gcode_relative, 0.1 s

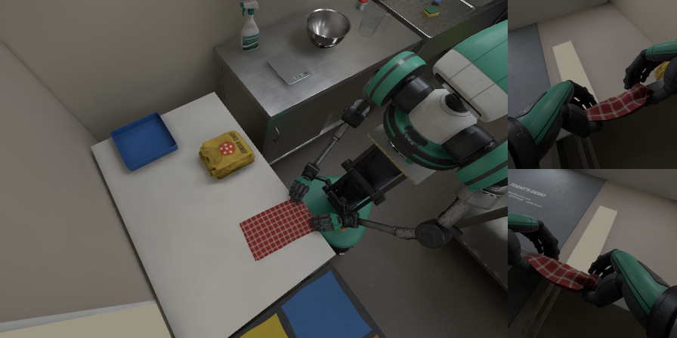R 437 -90 815, 85 44 -29, 29 7 96, 35, tips 15 20 124, 21 70 125, 4 71 125, -13 69 122, -28 71 109. L 436 21 813, 86 -42 -28, -29 5 -96, 30, tips 15 -23 124, 21 -66 124, 4 -68 125, -13 -66 122, -27 -68 109. Base. Camera 853 76 1916, -27 -34 -90, -84 54 5

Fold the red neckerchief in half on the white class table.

T1 G91 G1 X-2.7 Y-0.7 Z1.5 A0.0 B0.0 C0.0 S7.5
T1 M100 (thumb) 0.4 5.0 -1.4
T1 M100 (index) -0.3 -3.5 -0.3
T1 M100 (middle) 0.0 -1.5 0.7
T2 G91 G1 X-2.6 Y0.1 Z1.2 A0.0 B0.0 C0.0 S9.1
T2 M100 (thumb) -0.3 4.5 1.2
T2 M100 (index) 0.0 -2.0 1.2
